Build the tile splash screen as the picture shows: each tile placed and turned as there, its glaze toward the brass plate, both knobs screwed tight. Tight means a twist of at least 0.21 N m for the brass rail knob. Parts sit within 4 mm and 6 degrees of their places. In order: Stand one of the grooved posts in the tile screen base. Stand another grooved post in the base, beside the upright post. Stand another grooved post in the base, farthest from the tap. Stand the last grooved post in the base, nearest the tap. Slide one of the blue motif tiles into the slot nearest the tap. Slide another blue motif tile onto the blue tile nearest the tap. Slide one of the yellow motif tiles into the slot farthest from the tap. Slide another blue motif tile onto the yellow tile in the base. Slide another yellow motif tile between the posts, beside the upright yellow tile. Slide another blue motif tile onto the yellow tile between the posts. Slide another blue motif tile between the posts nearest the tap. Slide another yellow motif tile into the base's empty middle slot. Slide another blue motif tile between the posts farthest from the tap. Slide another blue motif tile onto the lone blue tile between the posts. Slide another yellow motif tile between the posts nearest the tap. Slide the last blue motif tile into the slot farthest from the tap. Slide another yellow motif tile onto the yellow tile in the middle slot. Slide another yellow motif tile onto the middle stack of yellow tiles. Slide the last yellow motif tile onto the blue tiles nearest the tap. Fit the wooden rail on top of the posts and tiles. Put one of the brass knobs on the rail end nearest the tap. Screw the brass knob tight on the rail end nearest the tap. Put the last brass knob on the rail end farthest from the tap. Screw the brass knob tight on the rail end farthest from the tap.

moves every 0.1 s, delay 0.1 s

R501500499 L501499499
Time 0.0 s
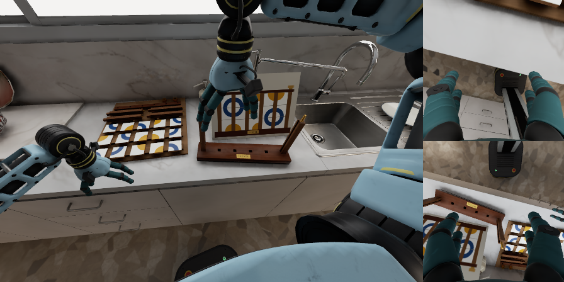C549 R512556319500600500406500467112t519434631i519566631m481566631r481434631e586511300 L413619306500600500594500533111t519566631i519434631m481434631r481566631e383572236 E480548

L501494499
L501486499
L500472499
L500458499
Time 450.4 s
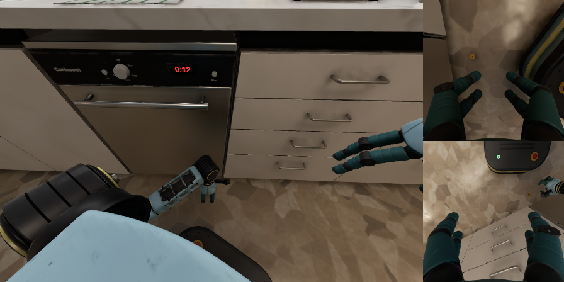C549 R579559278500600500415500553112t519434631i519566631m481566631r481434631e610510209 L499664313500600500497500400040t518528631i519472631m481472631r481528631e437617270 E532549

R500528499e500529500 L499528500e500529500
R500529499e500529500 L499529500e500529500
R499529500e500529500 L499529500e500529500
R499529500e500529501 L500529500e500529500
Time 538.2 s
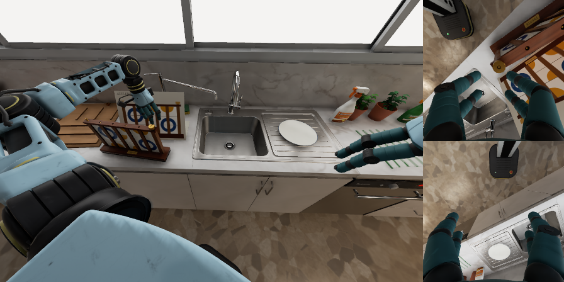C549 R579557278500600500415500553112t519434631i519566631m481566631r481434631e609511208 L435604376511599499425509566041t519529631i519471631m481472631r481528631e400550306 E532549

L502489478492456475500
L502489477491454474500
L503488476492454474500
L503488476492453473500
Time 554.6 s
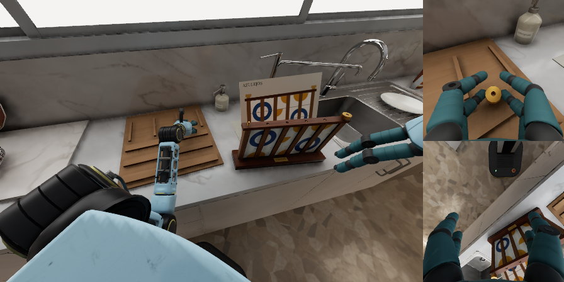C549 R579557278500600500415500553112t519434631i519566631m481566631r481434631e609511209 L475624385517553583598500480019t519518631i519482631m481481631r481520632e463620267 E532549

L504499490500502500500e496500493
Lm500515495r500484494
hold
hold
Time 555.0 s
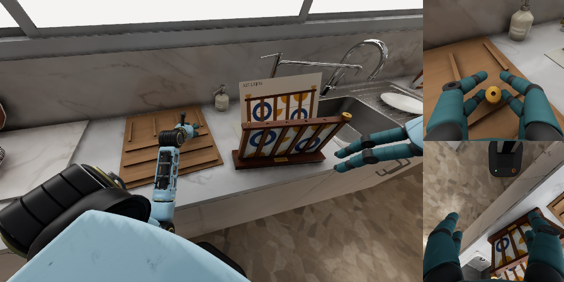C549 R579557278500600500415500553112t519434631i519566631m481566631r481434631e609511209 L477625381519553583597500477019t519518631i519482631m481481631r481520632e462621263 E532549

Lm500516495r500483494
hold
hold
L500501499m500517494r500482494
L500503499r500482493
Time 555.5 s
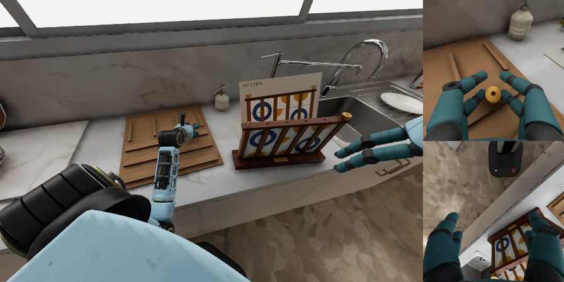C549 R579557278500600500415500553112t519434631i519566631m481566631r481434631e609511209 L477624381520553583597500477019t519518631i519482631m481481632r481519631e462621263 E532549

L500505499
L500505499m500518493
L500505499r500481493
L499504499
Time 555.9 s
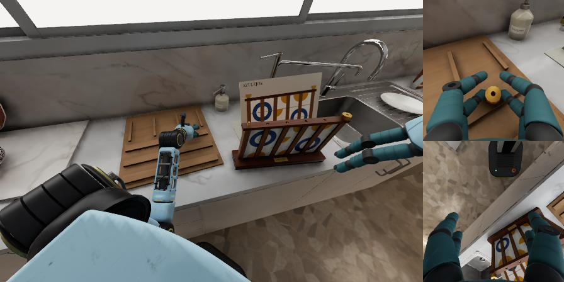C549 R579557278500600500415500553112t519434631i519566631m481566631r481434631e609511209 L477626381520553583597500477019t519518631i519482631m481481632r481519631e462620262 E532549

L499504499m500519493
hold
L499502499r500480492
Lm500520492
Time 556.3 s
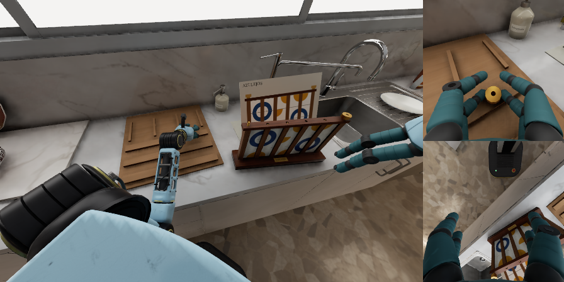C549 R579557278500600500415500553112t519434631i519566631m481566631r481434631e609511209 L477627381520553583597500477019t519518631i519482631m481481632r481519631e462621262 E532549

hold
L499500500
L499500499r500479492
Lm500521492
L499500499
Lr500478491
Lm500521491
Lt500505500i500495500m500517492r500483492
Lt500511500i500489500m500510494r500490494
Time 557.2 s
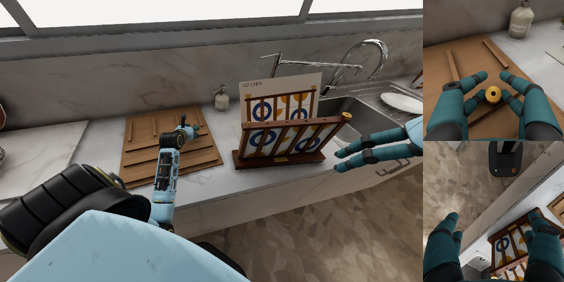C549 R579557278500600500415500553112t519434631i519566631m481566631r481434631e609511209 L477627381520553583597500477019t519518631i519482631m481481631r481519631e462620262 E532549

Lm500508494r500491494
Lm500506495r500493495
Lm500505497r500494497
Lm500503498r500496498
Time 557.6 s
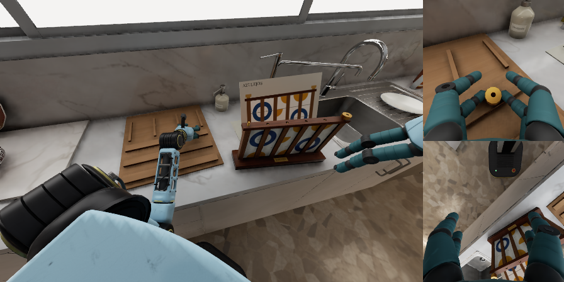C549 R579557278500600500415500553112t519434631i519566631m481566631r481434631e609511209 L477627381520553583597500477039t519528631i519472631m481480629r481520629e462620262 E532549

Lm500502499r500497499
Lm500501500r500499499
L500498499m500500501r500501500
L500492499m500498501r500502501
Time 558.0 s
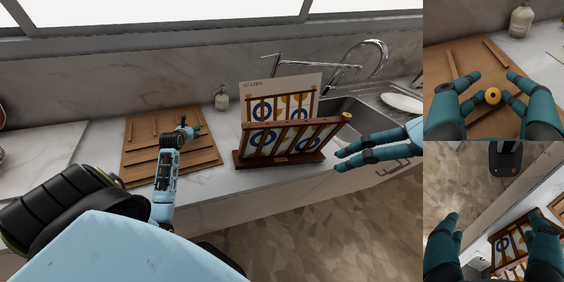C549 R579557278500600500415500553112t519434631i519566631m481566631r481434631e609511209 L477627381520553583597500477040t519528631i519472631m481479628r481520629e462620262 E532549

L499485499500501500500m500497501r500503501
L493483495499506498500m500496501r500505501
L486485491497513497500m500495502r500506502
L478487487493521497500m500495501
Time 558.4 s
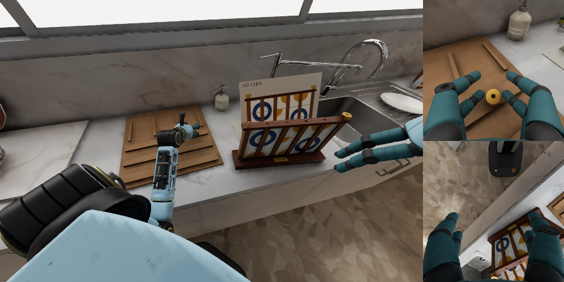C549 R579557278500600500415500553112t519434631i519566631m481566631r481434631e609511209 L477624380521553582597500476040t519528631i519472631m481476630r481523630e461621263 E532549

L475487486490529499500
L477486489484532505500r500502500
L482485493479532513500r500501500
L490487498475527521500
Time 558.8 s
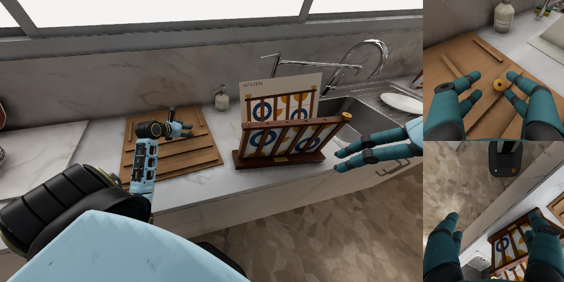C549 R579557278500600500415500553112t519434631i519566631m481566631r481434631e610511209 L470620376543562565586495448041t519528631i519471631m481472631r481528631e446620269 E532549

L497491501472521526500
L504497502470514529500
L508501503470508531500e485457571
L510506502472503529500e489454564
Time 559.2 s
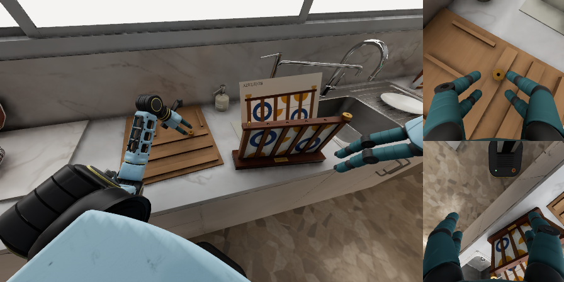C549 R579557278500600500415500553112t519434631i519566631m481566631r481434631e610511208 L470619375534588533572498431041t519528631i519471631m481471631r481528631e435612291 E532549

L509509502475500527500e494455554
L507511500479498522500e501463542
L506512500483497517500e506471532
L504514499489498510500e502480519
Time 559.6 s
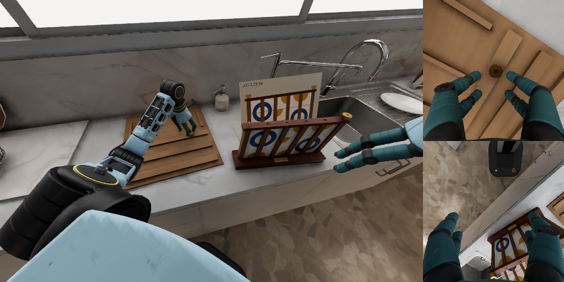C549 R579557278500600500415500553112t519434631i519566631m481566631r481434631e609511208 L473623376506600507572500430041t519528631i519471631m481471631r481528631e433599309 E532549

L502517499495499505500e496488509
L500518499e492493502
L500517498e492496500
L500512498
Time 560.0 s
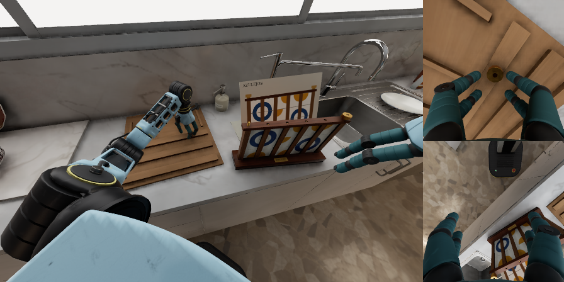C549 R579557278500600500415500553112t519434631i519566631m481566631r481434631e609511208 L473628376499600500573501431041t519528631i519471631m481471631r481528631e432593314 E532549

hold
hold
L500500499
hold
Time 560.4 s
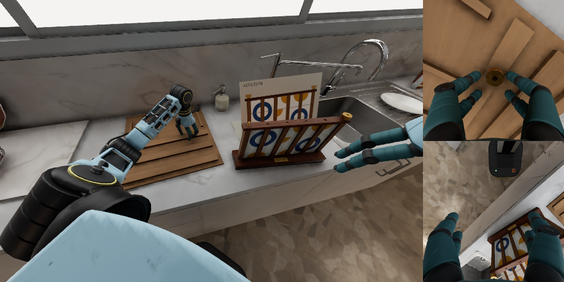C549 R579557278500600500415500553112t519434631i519566631m481566631r481434631e609511208 L473631375500600500573501431041t519528631i519471631m481471631r481528631e431593314 E532549

hold
L500499498500496500500t500489500i500511500m500510500r500489500
L500499496500493500500t500497499i500504499m500504499r500496499e498498501
L500499496500493500500t500493498i500511497m500511498r500489497
L500499497t500489496i500518494m500517495r500482494
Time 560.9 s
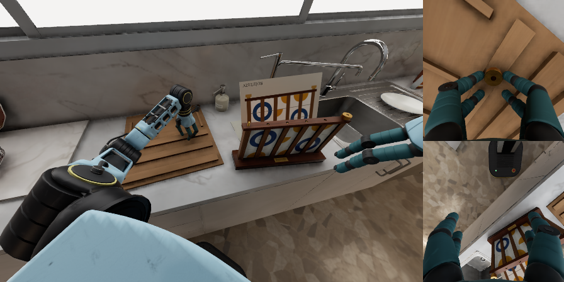C549 R579557278500600500415500553112t519434631i519566631m481566631r481434631e609511208 L473631375500600500575500434029t519523631i519477631m481476631r481523631e431593314 E532549

Lt500487496i500520493m500520494r500480493
Lt500488497m500514495r500486495
Lt500488497i500518494r500493498
Lm500504499
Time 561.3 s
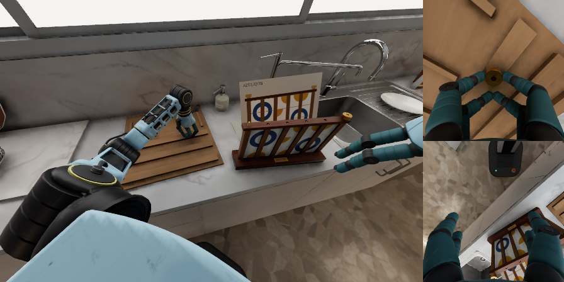C549 R579557278500600500415500553112t519434631i519566631m481566631r481434631e609511208 L473631375500600500577500436024t519520630i519481630m481493626r481506625e430592314 E532549

hold
L500498499
L500493499e498494504
L500486499e494488506
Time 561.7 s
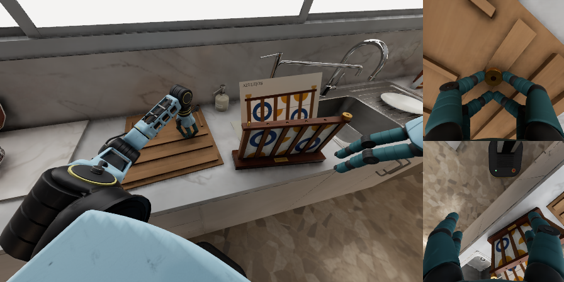C549 R579557278500600500415500553112t519434631i519566631m481566631r481434631e609511208 L473630375500600500577500436023t519520630i519480630m481493626r481506626e430592314 E532549

L500479499e492483508
L500477498e492481509
L500481498
hold
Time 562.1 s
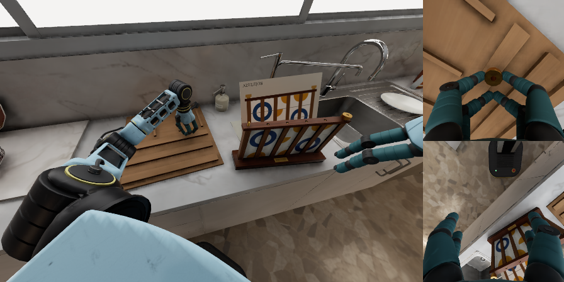C549 R579557278500600500415500553112t519434631i519566631m481566631r481434631e609511208 L473625375499600501577501436023t519520630i519480630m481493626r481506626e427588316 E532549

hold
hold
hold
L500489492500500499500e493494500
L501479484501501497500e483487499
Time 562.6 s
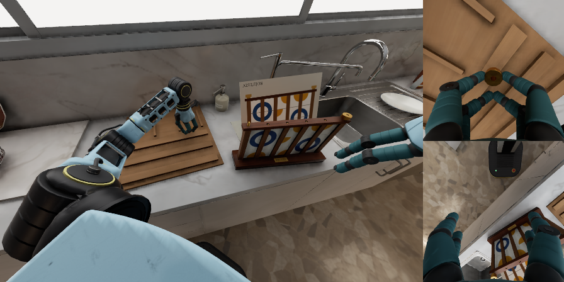C549 R579557278500600500415500553112t519434631i519566631m481566631r481434631e609511208 L473623375500600500577500436023t519520630i519480630m481493626r481506626e427586317 E532549

L500465473502501495500e469474496
L498456463502502492500e459463492
L498446454502502490500e455458487
L500440446501503489500e456456483
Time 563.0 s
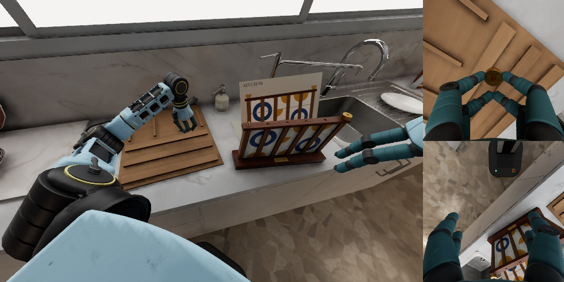C549 R579557278500600500415500553112t519434631i519566631m481566631r481434631e609511208 L473615369504600503576499436023t519520630i519480630m481493626r481506626e418580315 E532549

L507436441501503488500e463458482
L514435438501503488500e473462485
L523438438501503488500e484474491
L531441438501503489500e500484503
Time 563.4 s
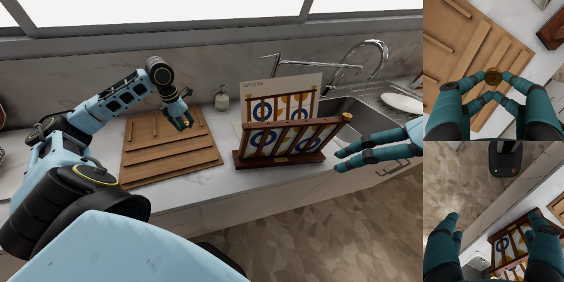C549 R579557278500600500415500553112t519434631i519566631m481566631r481434631e610511208 L475596352516599505574491433023t519520630i519480630m481493627r481506626e406566310 E532549

L540447441500503491500e516495518
L547451445500502492500e532499531
L557457450e552498544
L566461455e569489550
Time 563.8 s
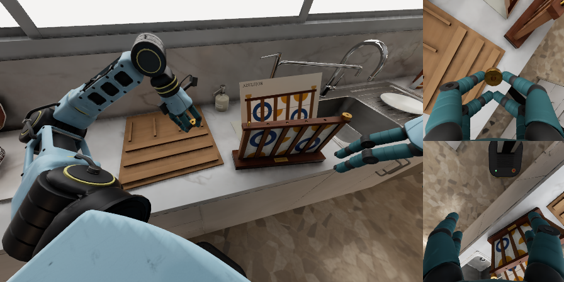C549 R579557278500600500415500553112t519434631i519566631m481566631r481434631e610511209 L484580336525596506571486432023t519520630i519480630m481493627r481506626e408563313 E532549

L575467462499501501500e582476550
L581473471498500505500e587460542
Re500500499 L581483488497498511500e588452529
L576494504497496516500e583449516
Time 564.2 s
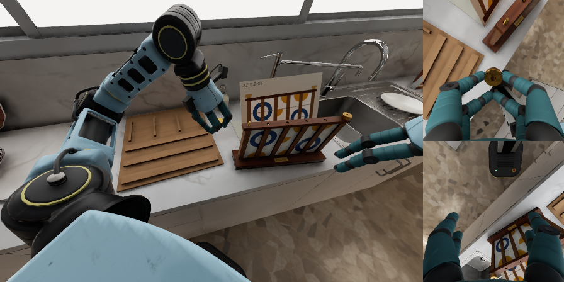C549 R579557278500600500415500553112t519434631i519566631m481566631r481434631e609511208 L508567322527596505571484431023t519520630i519480630m481493627r481506626e431557328 E532549

L557506521497495519500e564457506
L535515532497495519500e544464499
L514519532498496514500e522475497
L502519525499497509500e506483497
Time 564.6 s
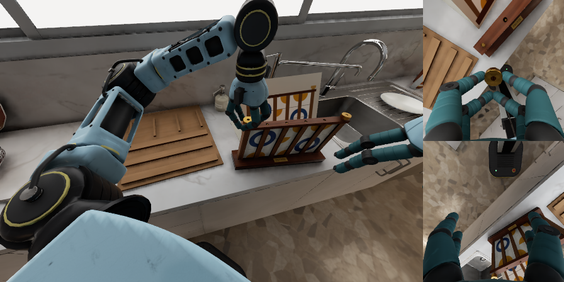C549 R579557278500600500415500553112t519434631i519566631m481566631r481434631e609511208 L527568326507600501576495435023t519520630i519480630m481493627r481506626e453544332 E532549

L497514515
hold
hold
hold
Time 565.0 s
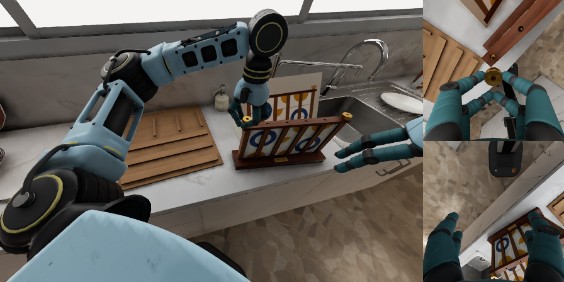C549 R579557278500600500415500553112t519434631i519566631m481566631r481434631e609511208 L528573332499600499577501437023t519520630i519480630m481493627r481506626e455539331 E532549

hold
hold
hold
hold
L500500500
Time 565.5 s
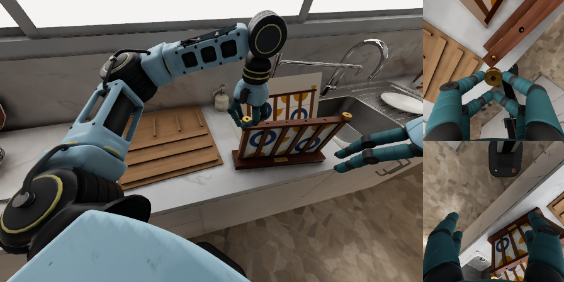C549 R579557278500600500415500553112t519434631i519566631m481566631r481434631e609511208 L528573332499600500577501437023t519520630i519480630m481493627r481506626e455539331 E532549

L502500502e503495499
L504501504e505494499
L504500505e505491498
L504501505
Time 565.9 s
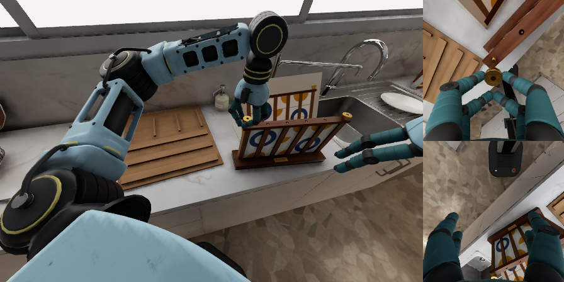C549 R579557278500600500415500553112t519434631i519566631m481566631r481434631e609511208 L529574333499600500577501437023t519520630i519480630m481493627r481506626e455538331 E532549

L504501505500500500500
L504500505
L504500505
L504501505
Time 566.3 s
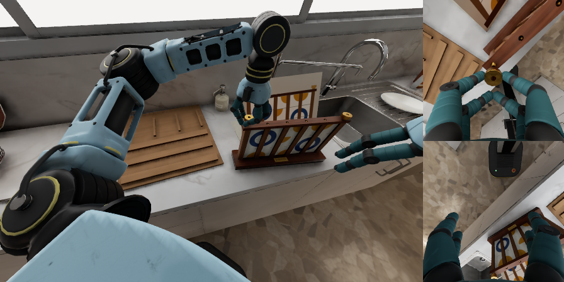C549 R579557278500600500415500553112t519434631i519566631m481566631r481434631e609511208 L530574335499600500577501437023t519520630i519480630m481493627r481506626e457537331 E532549

L504501505
L502502503
L501502501
L500503500
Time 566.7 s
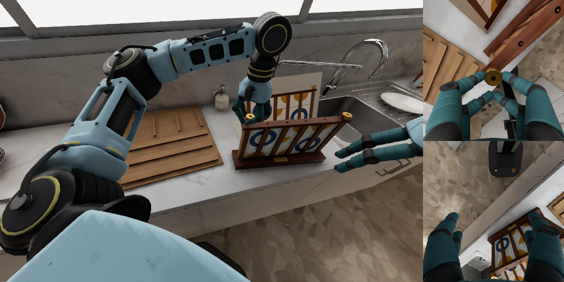C549 R579557278500600500415500553112t519434631i519566631m481566631r481434631e609511208 L532574337498600499577501437023t519520630i519480630m481493627r481506626e458537331 E532549

L499503499
L499504499
L499505499
L499506499
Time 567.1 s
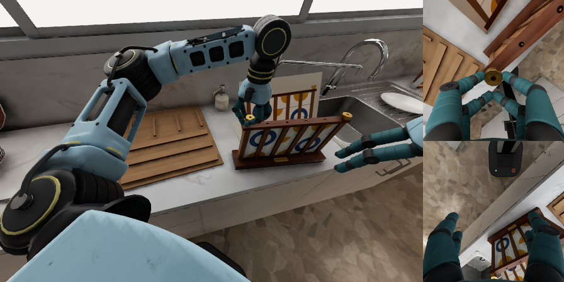C549 R579557278500600500415500553112t519434631i519566631m481566631r481434631e609511208 L532575337499600500577501437023t519520630i519480630m481493627r481506626e458537331 E532549

L499506499
L499506499
L499506499
L499505499
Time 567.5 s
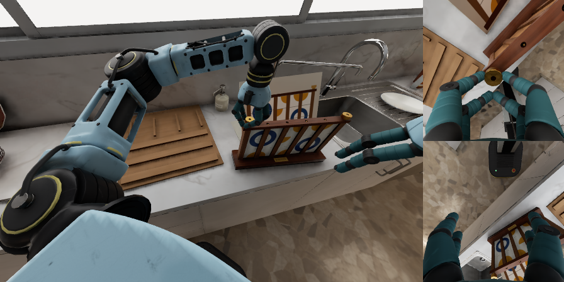C549 R579557278500600500415500553112t519434631i519566631m481566631r481434631e609511208 L532578337499600500577501437023t519520630i519480630m481493627r481506626e458538331 E532549

L499505499
hold
hold
L499499500
hold
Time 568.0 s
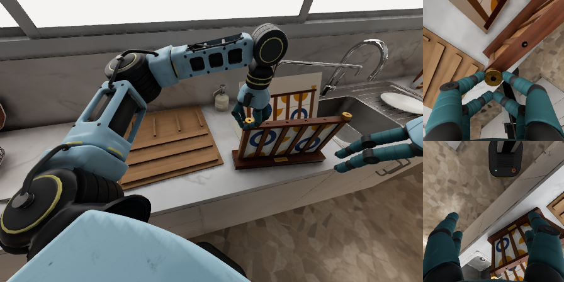C549 R579557278500600500415500553112t519434631i519566631m481566631r481434631e609511208 L532579337499600500577501437023t519520630i519480630m481493627r481506626e458539332 E532549

hold
L499500499
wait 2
L499500500500505500500
L498500500500512500500
L497500502500524500500
L496500503500536500500
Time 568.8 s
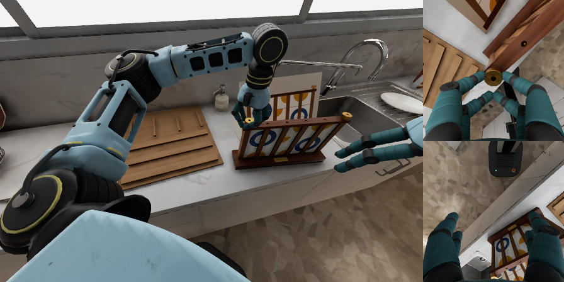C549 R579557278500600500415500553112t519434631i519566631m481566631r481434631e609511208 L532579337499600500575501433023t519520630i519480630m481493627r481506626e457539331 E532549

L495500506500551500500
L495500508500564500500e500504501
L497500509500573500500e500504501
L498500510501577500500e500501500
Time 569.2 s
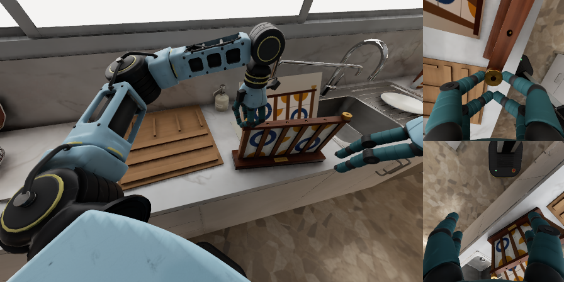C549 R579557278500600500415500553112t519434631i519566631m481566631r481434631e609511208 L530579339499600500535501406023t519520630i519480630m481493627r481506626e457541332 E532549

L500500510501579500500
L502500510501579500500
L505500509500579500500
L507500507500579500500
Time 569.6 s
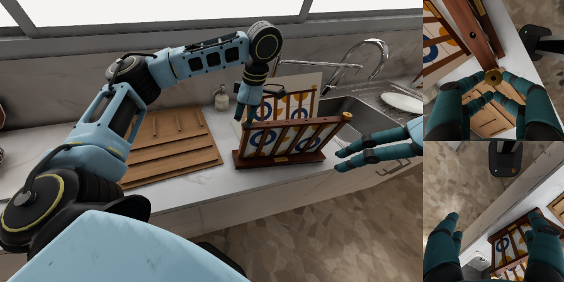C549 R579556278500600500415500553112t519434631i519566631m481566631r481434631e609511208 L530578342499600502453501412023t519520630i519480630m481493627r481506626e457541332 E532549

L508500505500579500500e510502500
L509500503501579500500e511501500
L509500501501579500500e509499499
L510500499501579500500e510501499
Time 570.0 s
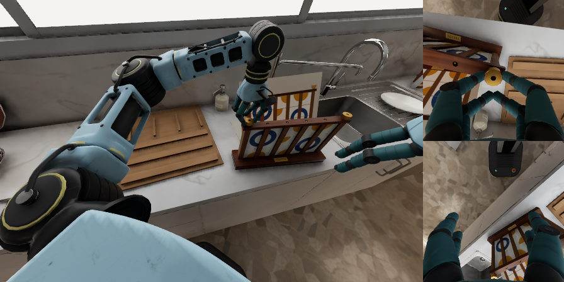C549 R579557278500600500415500553112t519434631i519566631m481566631r481434631e609511208 L533579344501600501403501478023t519520630i519480630m481493627r481506626e459543332 E532549

L509500497501579500500e510502499
L508500495500580500500e510503499
L507501493500580500500e508503499
L505500491500579500500i500520492e506502499
